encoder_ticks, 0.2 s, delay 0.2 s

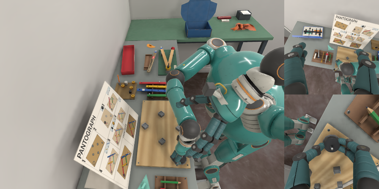R joints 116 -10 -71 63 81 -94 65, 333 255 32, 3 -5 -100, 85 53 0, 33, tips 0 -26 145, 12 24 146, -12 24 146. L joints 89 133 -19 116 -59 82 -56, 378 376 435, 68 -2 -74, 3 -100 6, 126, tips 0 75 145, 12 -74 147, -12 -74 147. Torso joints 408. Base. Camera 479 649 809, 2 -73 -68, -100 3 -6
3363,1932,1242,2765,2969,975,2783,33,0,-26,145,12,24,146,-12,24,146,3060,3556,1830,3368,1375,2976,1414,126,0,75,145,12,-74,147,-12,-74,147,408,0,0,2048

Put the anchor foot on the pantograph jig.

3335,1963,1251,2806,2966,1000,2786,18,0,-7,138,12,10,142,-12,9,141,3059,3555,1830,3368,1374,2977,1414,126,0,75,145,12,-74,147,-12,-74,147,408,0,0,2048
